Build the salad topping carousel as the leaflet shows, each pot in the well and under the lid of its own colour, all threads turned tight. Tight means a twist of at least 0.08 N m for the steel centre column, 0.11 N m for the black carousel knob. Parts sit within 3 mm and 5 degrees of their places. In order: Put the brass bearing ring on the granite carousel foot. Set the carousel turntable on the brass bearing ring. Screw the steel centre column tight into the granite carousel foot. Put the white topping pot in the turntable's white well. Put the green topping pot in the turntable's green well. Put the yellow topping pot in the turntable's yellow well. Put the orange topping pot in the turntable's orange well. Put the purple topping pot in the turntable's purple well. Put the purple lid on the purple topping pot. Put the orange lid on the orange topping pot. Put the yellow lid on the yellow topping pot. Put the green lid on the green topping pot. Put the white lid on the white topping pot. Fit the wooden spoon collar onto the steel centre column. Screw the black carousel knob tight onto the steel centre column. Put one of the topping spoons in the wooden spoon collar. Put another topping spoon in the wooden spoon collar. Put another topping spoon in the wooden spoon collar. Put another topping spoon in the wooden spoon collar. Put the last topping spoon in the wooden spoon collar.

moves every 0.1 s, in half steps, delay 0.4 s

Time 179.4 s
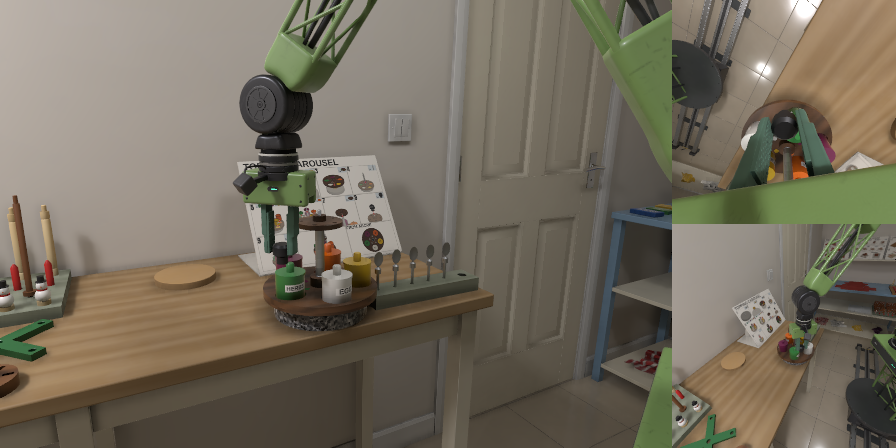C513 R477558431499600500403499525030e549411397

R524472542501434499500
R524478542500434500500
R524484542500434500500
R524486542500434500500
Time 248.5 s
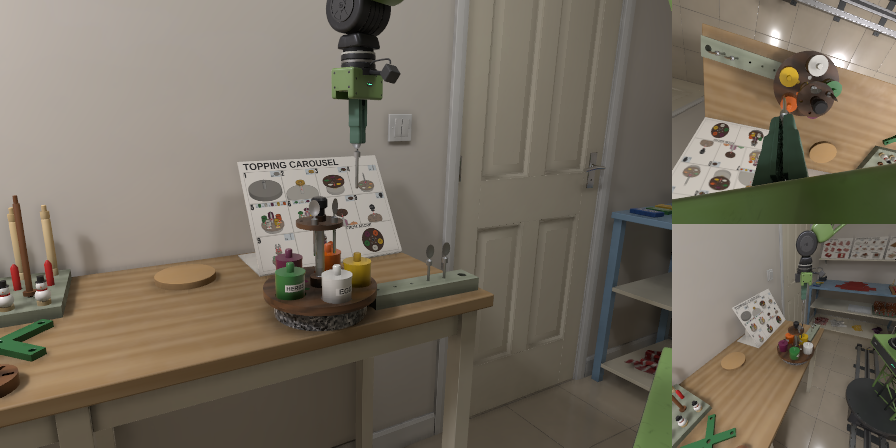C513 R508518465500600500441500419003e584398399

R437510479500562500500
R456540486501546501500
R474568492500526500500
R490566496499510501500
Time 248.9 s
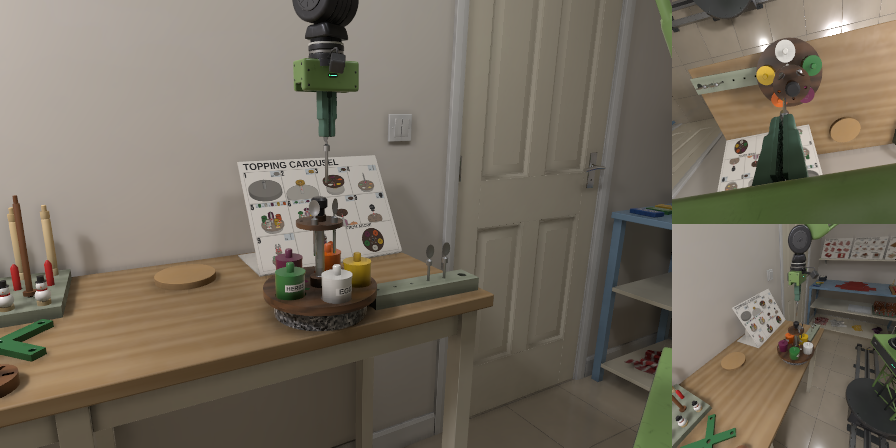C513 R493515461500600500410500456003e576400399

R497548500
R503524500
R500508500
hold
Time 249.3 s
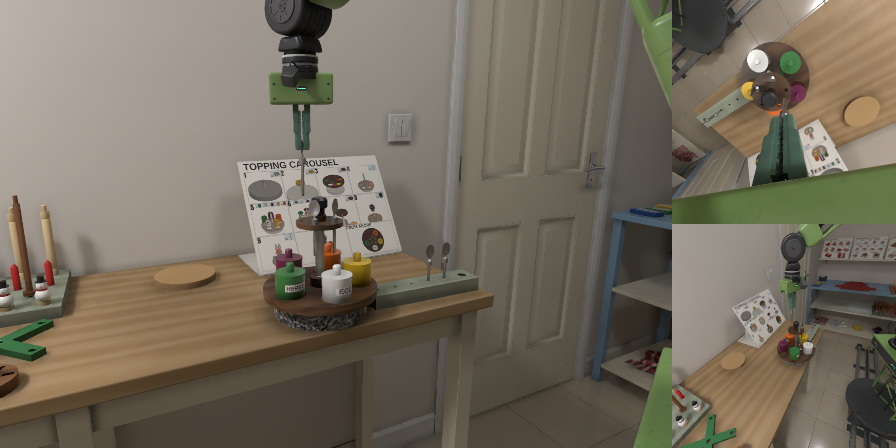C513 R484523457500600500401501488003e567404401

hold
R500500500
hold
hold
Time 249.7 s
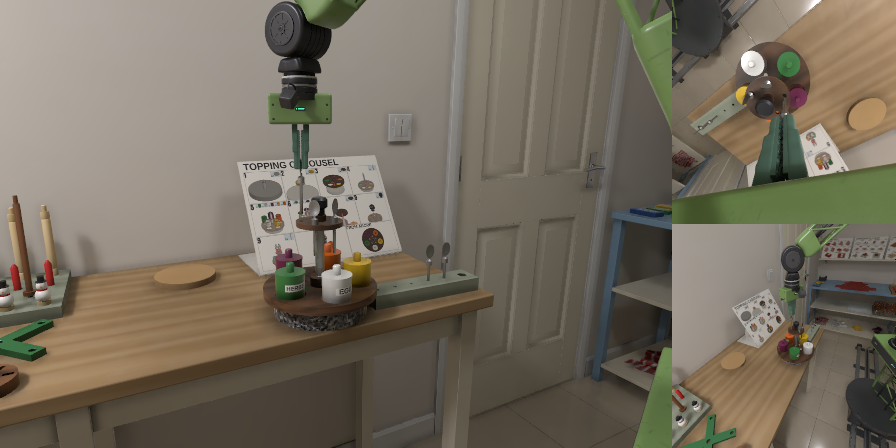C513 R483530457500600500401500489003e565405403

R501510499
R503520497
R503522497
R501518499
hold
R500504500
